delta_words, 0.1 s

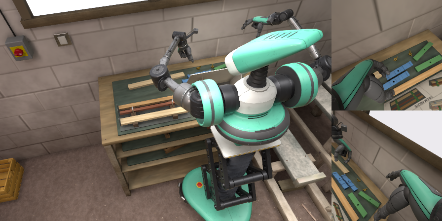R 478 790 1272, -30 95 8, -58 -25 78, 96, tips 15 -12 123, 24 105 124, 6 106 125, -10 40 66, -21 39 60. L 129 943 1239, 43 86 -28, 14 -37 -92, 41, tips 15 -19 124, 24 -74 125, 7 -75 125, -10 -41 66, -21 -39 59. Base. Camera 1141, -3 76 65, 100 4 0

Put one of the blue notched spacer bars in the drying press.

R right 0t500500500i499500500r500500500l500500500 L right 22 down 53 away 18 tipaway 10 ccw 4 tipright 4 close 1t500500500r500500500l500500500 B500500500
